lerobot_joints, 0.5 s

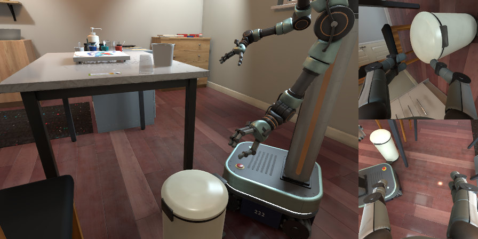R joints -15 45 89 95 -65 -1, 399 -327 728, 26 70 -67, 94 -33 3, 126, tips 0 -75 146, 12 74 147, -12 74 147. L joints -32 -3 52 -113 -49 147, 117 369 497, 49 68 -55, -45 -34 -83, 49, tips 0 34 145, 12 -32 146, -12 -32 146. Torso joints 669. Camera -26 1046 896, 47 -79 -39, -86 -52 2
{"right_j1.pos": -14.9, "right_j2.pos": 44.9, "right_j3.pos": 89.0, "right_j4.pos": 95.4, "right_j5.pos": -65.1, "right_j6.pos": -0.9, "right_grip.pos": 100, "right_thumb_x.pos": 0.0, "right_thumb_y.pos": -74.9, "right_thumb_z.pos": 145.6, "right_index_x.pos": 11.5, "right_index_y.pos": 73.6, "right_index_z.pos": 146.7, "right_middle_x.pos": -11.5, "right_middle_y.pos": 73.6, "right_middle_z.pos": 146.7, "left_j1.pos": -32.4, "left_j2.pos": -3.0, "left_j3.pos": 52.2, "left_j4.pos": -113.4, "left_j5.pos": -48.8, "left_j6.pos": 147.4, "left_grip.pos": 39, "left_thumb_x.pos": 0.0, "left_thumb_y.pos": 33.5, "left_thumb_z.pos": 145.3, "left_index_x.pos": 11.5, "left_index_y.pos": -32.4, "left_index_z.pos": 146.4, "left_middle_x.pos": -11.5, "left_middle_y.pos": -32.4, "left_middle_z.pos": 146.4, "t1.pos": 669.1}

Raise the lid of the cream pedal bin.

{"right_j1.pos": -15.1, "right_j2.pos": 45.3, "right_j3.pos": 89.5, "right_j4.pos": 95.6, "right_j5.pos": -64.9, "right_j6.pos": -0.5, "right_grip.pos": 100, "right_thumb_x.pos": 0.0, "right_thumb_y.pos": -74.9, "right_thumb_z.pos": 145.6, "right_index_x.pos": 11.5, "right_index_y.pos": 73.6, "right_index_z.pos": 146.8, "right_middle_x.pos": -11.5, "right_middle_y.pos": 73.6, "right_middle_z.pos": 146.8, "left_j1.pos": -33.2, "left_j2.pos": -3.0, "left_j3.pos": 53.8, "left_j4.pos": -113.0, "left_j5.pos": -48.5, "left_j6.pos": 146.6, "left_grip.pos": 39, "left_thumb_x.pos": 0.0, "left_thumb_y.pos": 33.8, "left_thumb_z.pos": 145.4, "left_index_x.pos": 11.5, "left_index_y.pos": -32.7, "left_index_z.pos": 146.5, "left_middle_x.pos": -11.5, "left_middle_y.pos": -32.7, "left_middle_z.pos": 146.5, "t1.pos": 616.6}
